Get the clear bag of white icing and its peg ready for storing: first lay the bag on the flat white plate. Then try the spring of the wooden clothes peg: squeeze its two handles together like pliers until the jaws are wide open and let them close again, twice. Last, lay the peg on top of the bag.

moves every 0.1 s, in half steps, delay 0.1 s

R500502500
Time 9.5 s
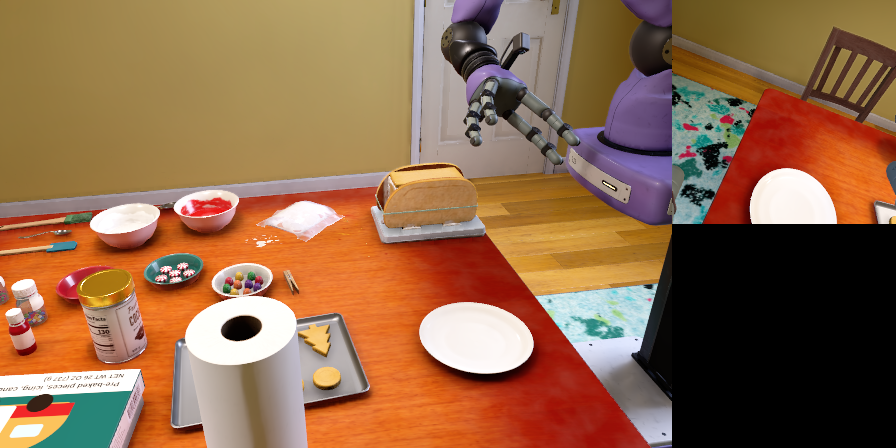C527 R566563435518537409411467469126t518426647i518574647m482574647r482426647e591466500

R494502505501504499500t500506500i500494500m500494500r500506500
R482502516502510496500t500512500i500489500m500489500r500511500
R468502530505516493500t500511500i500489500m500489500r500511500
R454504542507524490500t500509499i500490499m500490499r500510499
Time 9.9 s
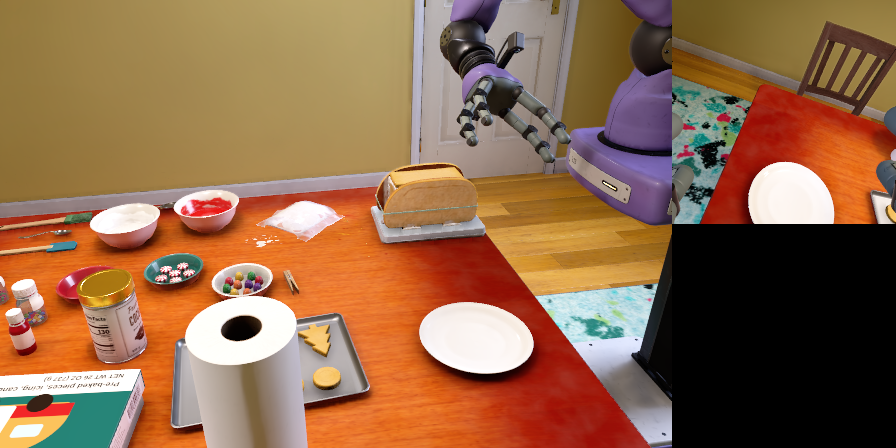C527 R563563438514538408409469473114t518435647i518565647m482565647r482435647e591466500

R447506549508530488500t500506500i500489500m500489500r500511500
R443510553508532488500t500505500i500491500m500491500r500509500
R440516556509534489500t500505500i500495500m500495500r500505500
R441518554510534488500t500505500i500500499m500500499r500500499
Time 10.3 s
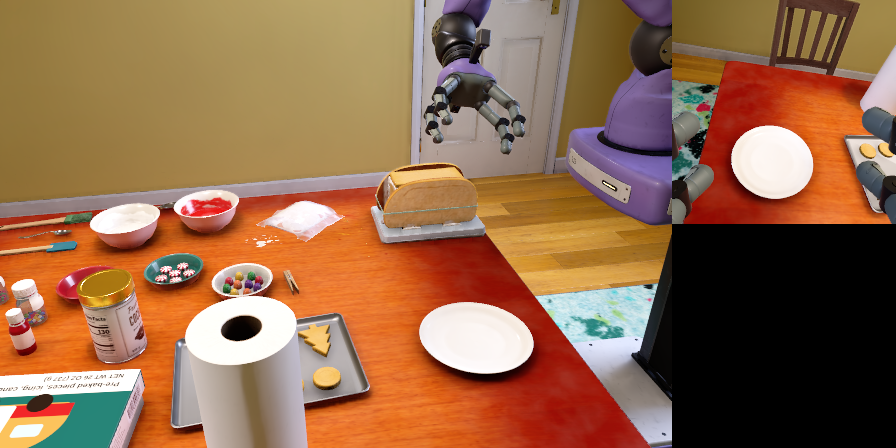C527 R550565449497543410403479493093t518444647i518553647m482553647r482447647e592466503

R441520554509534486500t500504501i500487500m500487500r500513500
R440520553509534486500t500499500i500499500m500499500r500501500
R443522553510532488500t500501500i500499500m500499500r500501500
R443524550509532489500t500502499i500505500m500505500r500495500
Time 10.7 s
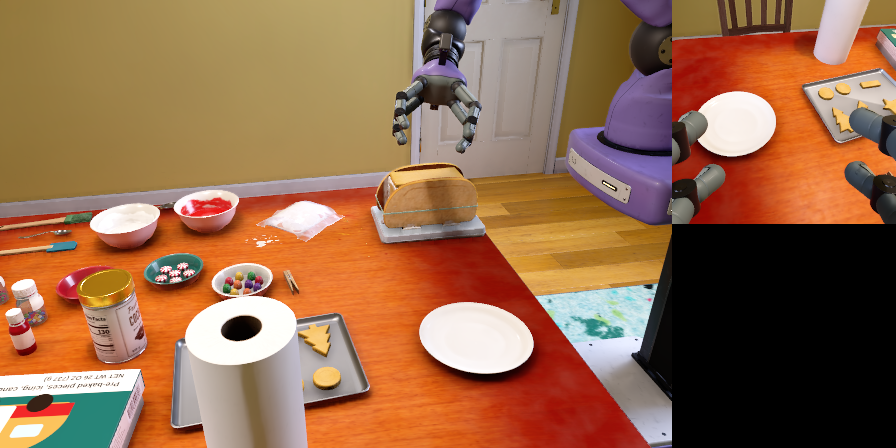C527 R536569461479550416402489518085t518447647i518548647m482548647r482452647e592467506

R441528551508534488500
R441528551509534486500t500501500
R443528550510534488500
R444530549510534488500
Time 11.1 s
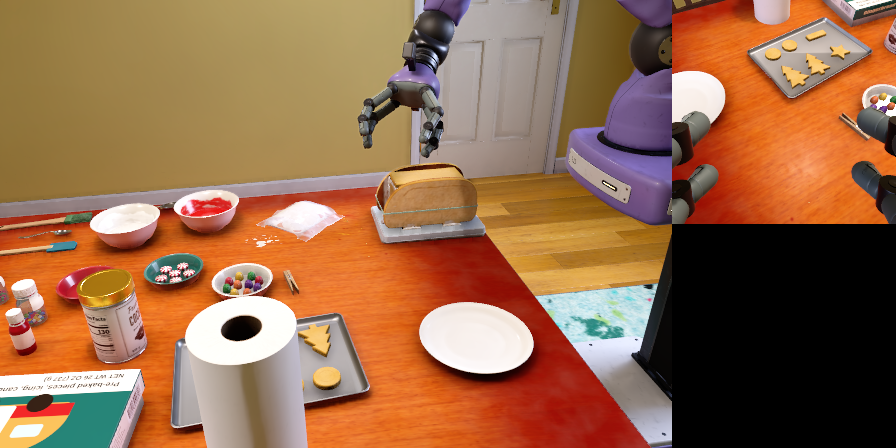C527 R523575473465558427409496541086t518449647i518551647m482551647r482449647e589469507

R443530550510534488500
R443532550509534486500
R444534549509534486500
R443534547510534488500
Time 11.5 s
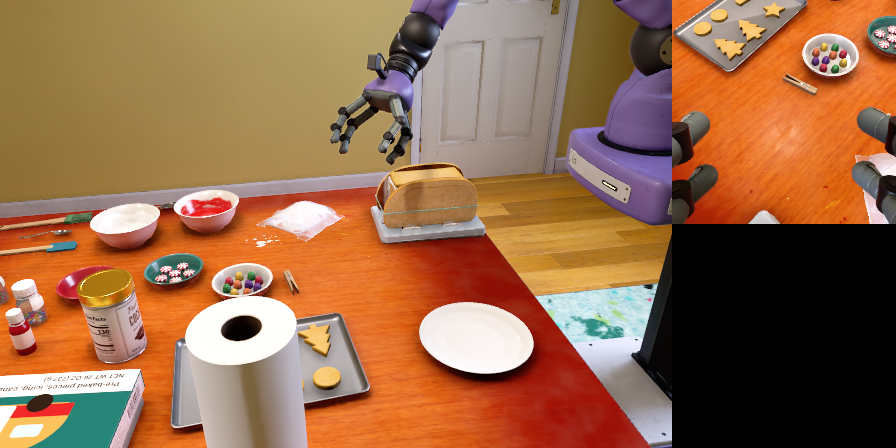C527 R510582484454567442422502563086t518449647i518551647m482551647r482449647e585472507

R444536549510534488500
R446538547509532489500
R444538546509532489500
R444540546510534488500
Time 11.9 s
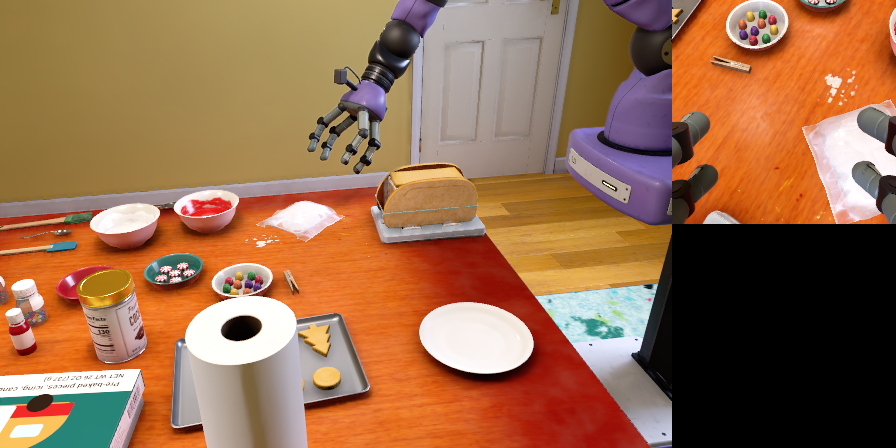C527 R497590496449576459441503581086t518449647i518551647m482551647r482449647e579477506

R446542544510534488500
R447544543509534486500
R455542539508530488500
R461538531507526490500
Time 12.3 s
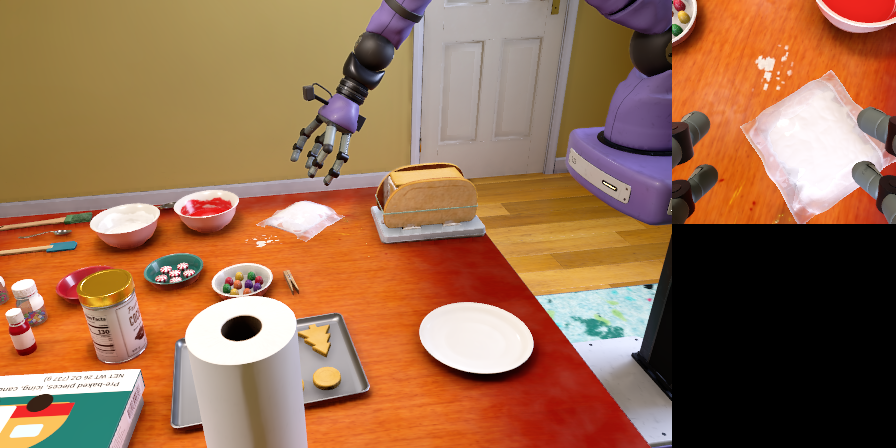C527 R485599506449583478464503593086t518449647i518551647m482551647r482449647e570485501

R471530524506520495500
R481520515504512496500
R490512509503508497500
hold
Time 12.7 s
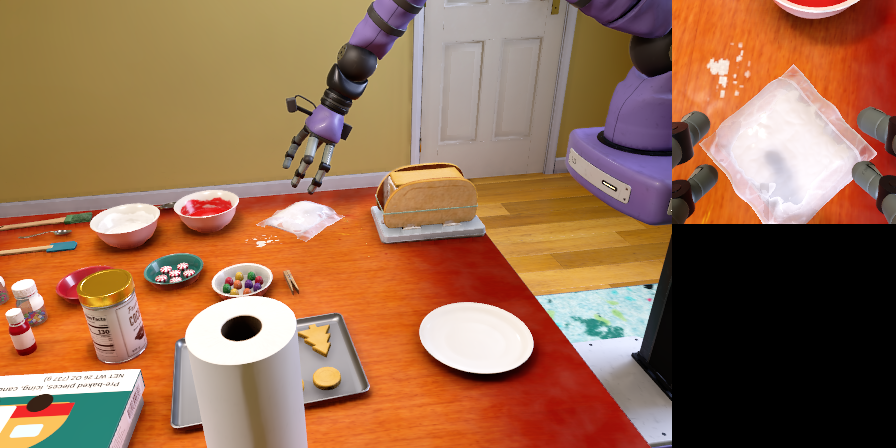C527 R479605511451586488476500597086t518449647i518551647m482551647r482449647e564492496

hold
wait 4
R501504501
hold
hold
